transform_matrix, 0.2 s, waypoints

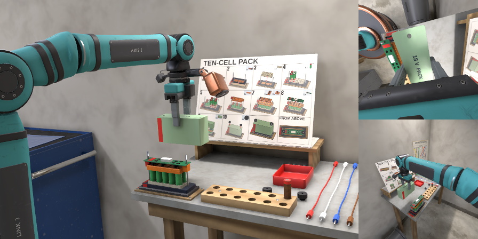R 562 249 193, 0 0 -100, 79 61 0, 57. Base. Camera 140 -806 412, 36 91 -19, 92 -38 -7
matrix: -0.608 0.794 0.001 0.562 0.794 0.608 0.002 0.249 0.001 0.002 -1.000 0.193; gripper: 0.057
base: 0.000 0.000 0.000

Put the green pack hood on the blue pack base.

matrix: -0.608 0.794 -0.002 0.505 0.794 0.608 -0.002 0.202 0.000 -0.003 -1.000 0.202; gripper: 0.050
